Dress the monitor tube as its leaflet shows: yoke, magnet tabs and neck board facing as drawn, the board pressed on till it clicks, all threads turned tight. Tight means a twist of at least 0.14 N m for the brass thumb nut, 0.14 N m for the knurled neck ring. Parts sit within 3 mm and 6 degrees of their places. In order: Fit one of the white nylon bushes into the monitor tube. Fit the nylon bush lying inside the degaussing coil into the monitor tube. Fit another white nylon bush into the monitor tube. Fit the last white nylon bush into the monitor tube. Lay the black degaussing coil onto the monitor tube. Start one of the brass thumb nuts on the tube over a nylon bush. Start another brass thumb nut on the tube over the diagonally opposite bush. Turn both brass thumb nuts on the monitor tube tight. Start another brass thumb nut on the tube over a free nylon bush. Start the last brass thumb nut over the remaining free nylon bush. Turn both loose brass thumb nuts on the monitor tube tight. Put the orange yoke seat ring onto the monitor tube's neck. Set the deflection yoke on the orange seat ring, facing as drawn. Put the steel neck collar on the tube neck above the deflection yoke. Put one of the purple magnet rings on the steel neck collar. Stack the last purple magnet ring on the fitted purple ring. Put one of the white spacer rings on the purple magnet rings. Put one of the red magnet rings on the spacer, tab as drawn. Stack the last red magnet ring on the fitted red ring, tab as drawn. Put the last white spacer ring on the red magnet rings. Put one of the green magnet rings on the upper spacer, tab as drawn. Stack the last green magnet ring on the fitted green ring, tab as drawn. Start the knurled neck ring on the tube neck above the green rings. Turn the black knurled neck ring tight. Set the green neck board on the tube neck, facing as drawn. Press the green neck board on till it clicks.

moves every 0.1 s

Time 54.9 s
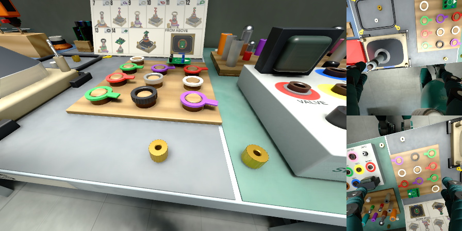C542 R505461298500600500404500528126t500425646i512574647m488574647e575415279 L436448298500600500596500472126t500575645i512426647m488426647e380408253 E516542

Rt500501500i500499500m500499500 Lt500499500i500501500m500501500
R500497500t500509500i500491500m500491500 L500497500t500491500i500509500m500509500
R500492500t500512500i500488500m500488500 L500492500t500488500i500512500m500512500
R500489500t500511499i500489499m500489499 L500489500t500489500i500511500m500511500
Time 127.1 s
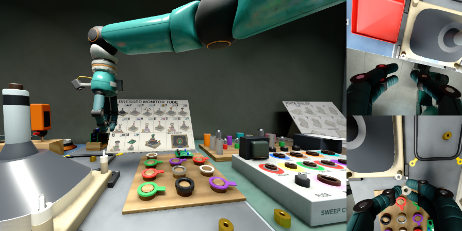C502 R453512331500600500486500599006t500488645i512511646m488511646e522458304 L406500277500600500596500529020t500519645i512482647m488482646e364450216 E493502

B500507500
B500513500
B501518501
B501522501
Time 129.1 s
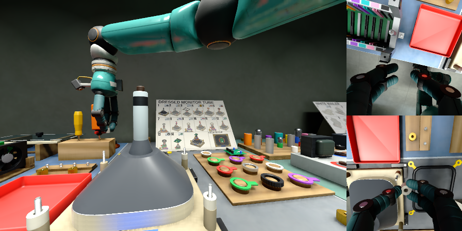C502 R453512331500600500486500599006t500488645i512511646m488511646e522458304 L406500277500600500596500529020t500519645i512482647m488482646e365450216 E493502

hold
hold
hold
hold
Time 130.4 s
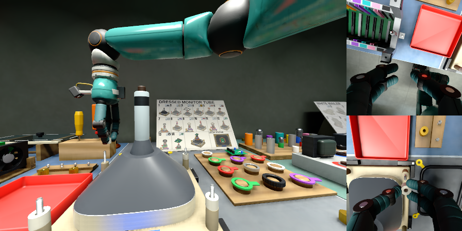C502 R457518325500600500482500598006t500488645i512511646m488511646e529461307 L406500277500600500596500529020t500519645i512482647m488482646e364450216 E493502

R499501499
R496507499
R494514499
R495521500
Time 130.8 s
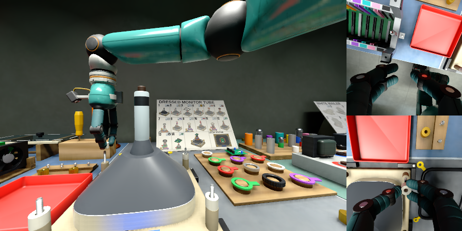C502 R455522325500600500482500598006t500488645i512511646m488511646e528462307 L406500277500600500596500529020t500519645i512482647m488482646e364450216 E493502

R498525500
R500522500
R500515500t500508497i500492497m500494498
R500508500t500503499i500497499m500498499
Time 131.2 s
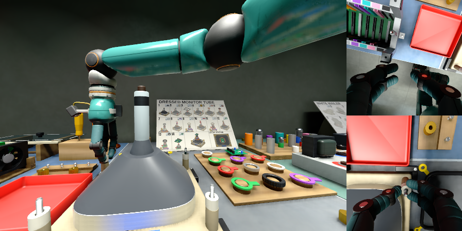C502 R455531325500600500482500598006t500488645i512512646m488511646e527468307 L406500277500600500596500529020t500519645i512482647m488482646e364450216 E493502

Rt500499500i500501500m500501500
Rt500498500i500502500m500502500
Rt500497500i500503500m500503500
Rt500497500i500503500m500504500
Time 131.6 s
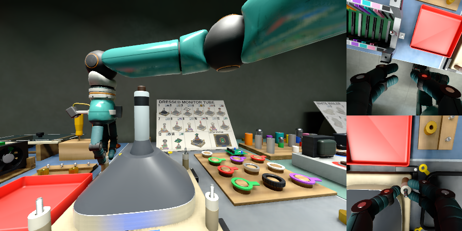C502 R455531325500600500482500598012t500485645i512514646m488514646e527468307 L406500277500600500596500529020t500519645i512482647m488482646e364450216 E493502

Ri500503500
Rt500498500
Rt500498500i500502500m500502500
Rt500498500
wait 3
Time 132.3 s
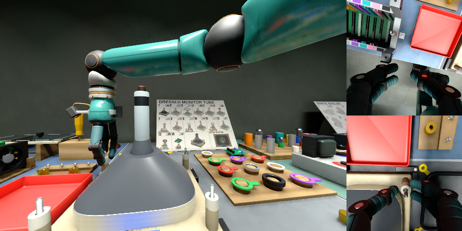C502 R455531325500600500482500598019t500481645i512517646m488518646e527468307 L406500277500600500596500529020t500519645i512482647m488482646e364450216 E493502

R500492500
R500484500e501488499
R500475500e501482498
R501471499
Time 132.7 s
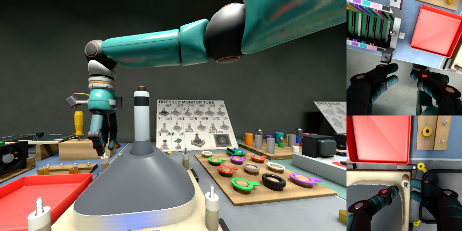C502 R455523325500600500482500598019t500481645i512518646m488518646e527464307 L406500277500600500596500529020t500519645i512482647m488482646e364450216 E493502

R500473500
R500481500
R500490500
hold
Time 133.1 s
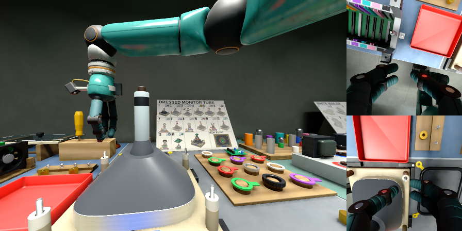C502 R455516325500600500482500598019t500481645i512518646m488518646e527459306 L406500277500600500596500529020t500519645i512482647m488482646e364450216 E493502

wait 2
Lt500503502i500498501m500497502
Lt500516505i500484504m500484505
Lt500534505i500466504m500464505
Lt500547499i500457500m500454499
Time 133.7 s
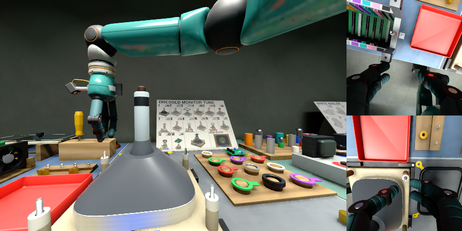C502 R455516325500600500482500598019t500481645i512518646m488518646e527459306 L406500277500600500596500529068t500543651i512459652m488458652e364450216 E493502

Li500460495m500460495
Lt500524495i500474495
Lt500511497i500487497
hold
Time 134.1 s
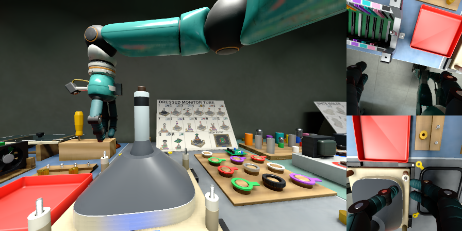C502 R455516325500600500482500598019t500481645i512518646m488518646e527459306 L406500277500600500596500529126t500575646i512426647m488427647e364450216 E493502

Lt500501499
Rt500497501i500503501m500503501
Rt500483505i500517505m500516505
Rt500465506i500536505m500533505
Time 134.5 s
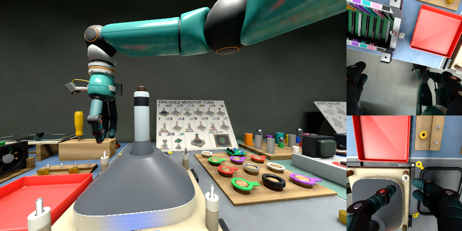C502 R455516325500600500482500598039t500471649i512527650m488527649e527459306 L406500277500600500596500529126t500575645i512426647m488426647e364450216 E493502

Rt500453500i500546500m500547500
Rt500463496i500540495m500539496
Rt500476494m500526495
hold
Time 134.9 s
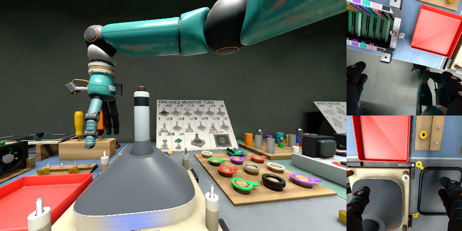C502 R455516325500600500482500598126t500428646i512572647m488572647e527459306 L406500277500600500596500529126t500575645i512426647m488426647e364450216 E493502

hold
hold
hold
R502500507t500509500i500491500m500492500 L504498507t500491500i500509500m500509500
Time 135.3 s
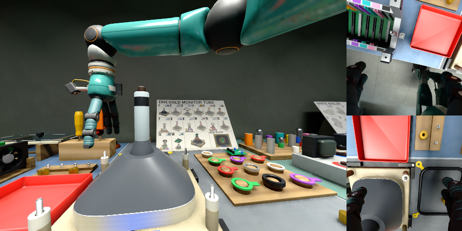C502 R455516325500600500482500598126t500425645i512573647m488574647e527459306 L406500277500600500596500529126t500574645i512426647m488427647e364450216 E493502

R504500516500499500500t500513500i500488500m500488500 L510497516500501500500t500488500i500512500m500512500
R507501526500494500500t500512500i500488500m500489500 L517499529500502500500t500488500i500511500m500511500
R510501534500488500500t500508499i500489499m500490499 L522502539500502500500t500492500i500510500m500511500
R514501538500479500500t500506500i500489500m500490500 L526508547500503500500t500494500i500511500m500511500
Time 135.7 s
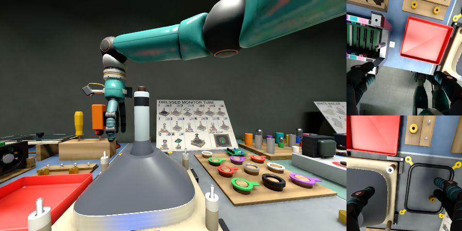C502 R459516338500600500470500595101t500440645i512557647m488558647e526461306 L414500291500600500596500527101t500560646i512441647m488442647e366449231 E493502

R518502538500472501500t500506500i500488500m500489500 L529513551500503500500t500495500i500511500m500511500
R522504535500468501500t500506500i500487499m500489500 L530517552500503500500t500494500i500510500m500511500
R526506532500468500500t500507500i500488495m500489498 L530519551501504500500t500493500i500511498m500511496e524504554
R529508529501468500500t500508500i500488489m500489493 L529522550501504500500t500492499i500511493m500512491e527506550
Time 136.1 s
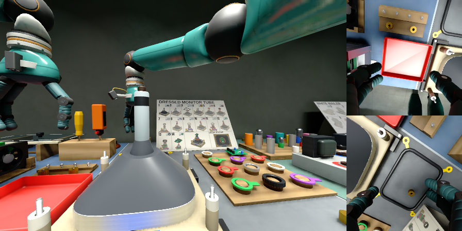C502 R469518352500600499430501571078t500448646i512541643m488545646e527463307 L427508313500600499598500521079t500553646i512455646m488457645e374450257 E493502

R532509526501467500500t500508500i500488486m500488487 L528523549501503500500t500492500i500512488m500513485e530510548
R534511522501467500500t500509496i500489489m500488486 L528527548501503500500t500492497i500512486m500511488e531514544
R535514520500468500500t500509492i500490494m500489490 L528528548501504500500t500491493i500511490m500510492e533515540
R533519518500468500500t500509489i500490498m500490495 L526532546501504500500t500491490i500510495m500510497
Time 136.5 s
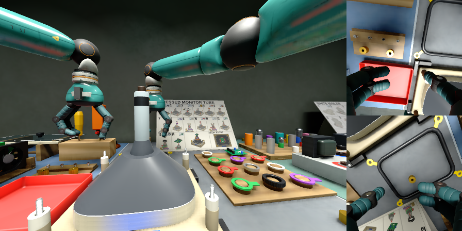C502 R484524362500600500405500530052t500459640i512527631m488529631e537466311 L439519335500600499599500516053t500541641i512471631m488472631e388456277 E493502

R530524516500468501500t500512488i500495500m500491499 L524534544501503500500t500487487i500509499m500506500
R524526512500471501500t500510491i500495500m500495500e518511504 L521535538501503500500t500489490i500505500m500505500
R519526509500475500500t500508495m500496500 L517533532t500492494i500504500m500503500
R513521505501484500500t500506498i500498500 L511526521501501500500t500495498
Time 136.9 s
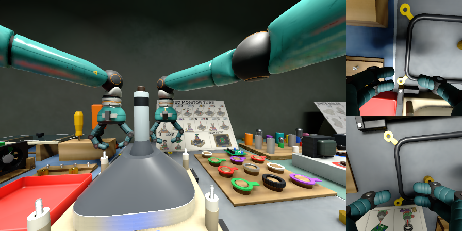C502 R494535367500600500401500490033t500471629i512521631m488522630e544472312 L448534350500600499599500513033t500528629i512478631m488478631e404466290 E493502

R509516503t500505500 L506518512t500495500
R504508502t500504500m500501500 L502509506t500494500m500501500
Rt500505499i500498499m500499499 Lt500495499i500501499m500501499
R500500500t500503500i500500499m500499500 Lt500498500i500501500m500501500
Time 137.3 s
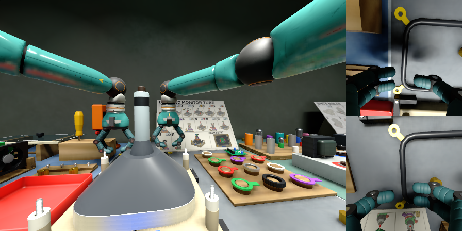C502 R496538367500600500401500488027t500477629i512520630m488521630e547474313 L449538352500600500599500513026t500522629i512479630m488479630e407469292 E493502

Rt500502499i500498499m500498499 Lt500499499i500502499m500502499
R500501499t500499500i500501500m500500501 L500501500t500501500i500501500m500500501
R500508499t500500501i500501501 L499508499t500500501i500499500
R500516500t500500501 L499516498500501500500t500500501
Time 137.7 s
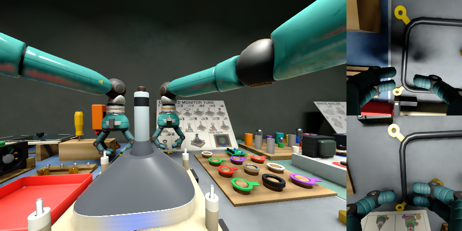C502 R496540367500600500401500488026t500478629i512521630m488521631e547475313 L449540352500600500599500512026t500522629i512480630m488479631e407469292 E493502

R499524500 L499523498
R499526500 L499526499
R500521499 L499522500
R500513500 L499514500
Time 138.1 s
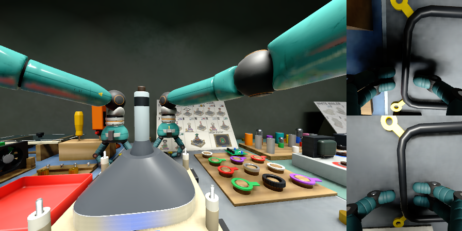C502 R496550367500600500401500488026t500478629i512521631m488521631e546481312 L449549352500600500599500512026t500522629i512479630m488479631e407475292 E493502

R500507500 L500506500
hold
hold
Rt500505500i500495500m500495500 Lt500495500i500505500m500505500
L500503499
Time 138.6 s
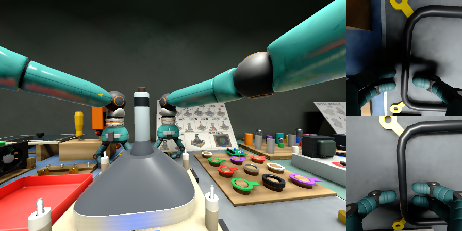C502 R496551367500600500401500488022t500480629i512519630m488519631e545482312 L449550352500600500599500512022t500520629i512481630m488481630e407475292 E493502

Ri500495500m500495500 L499502499
Rt500503500i500495500m500495500 L499501499t500498501i500504501m500504501
Ri500495500m500495500 Lt500498501i500504501m500504501
Rt500503500i500495500m500495500 Lt500498500i500505500m500505500
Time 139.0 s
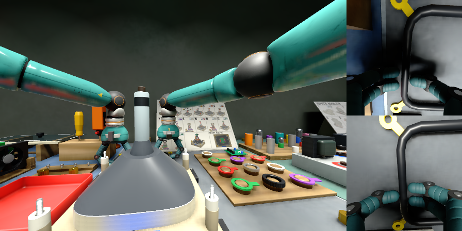C502 R496551367500600500401500488012t500484629i512513630m488513630e545482312 L449550352500600500599500512013t500516629i512486631m488486631e407475292 E493502

Rt500503500i500495500m500495500 Lt500497500i500505500m500505500
Rt500503500i500495500m500495500 Lt500496500i500505500m500505500
Rt500499500i500500501m500501500 Li500505500m500505500
Rt500503498i500498498m500498498 Lt500499499i500501499m500501499
Rt500506496i500495497m500495497 Lt500496496i500503497m500503497
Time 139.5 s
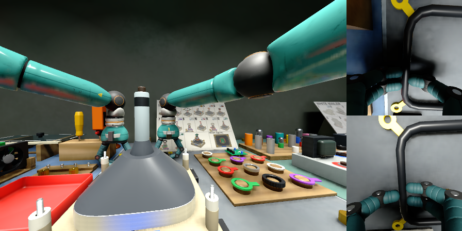C502 R496551367500600500401500488009t500485629i512510630m488511630e545482312 L449549352500600500599500512008t500515630i512490631m488490631e407475292 E493502

Rt500509495i500494496m500493496 L500501500t500492495i500506496m500506496
Ri500494497m500494497 Lt500492495
Rt500508496i500493497m500493497 Lt500492496i500507497m500507497
Lt500492496
Rt500508496 Li500507497m500507497
Ri500493497 Lt500491496
R500497500 L500497500
